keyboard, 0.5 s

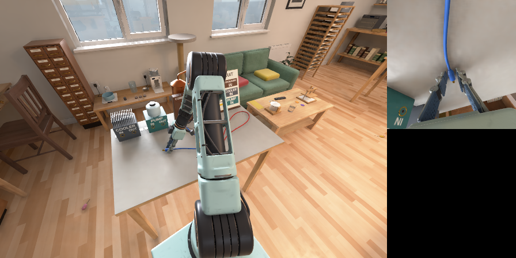R -146 678 547, -40 91 -10, 25 0 -97, 28. Base. Camera 703, 0 69 73, 100 0 0

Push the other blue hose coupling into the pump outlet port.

> x28
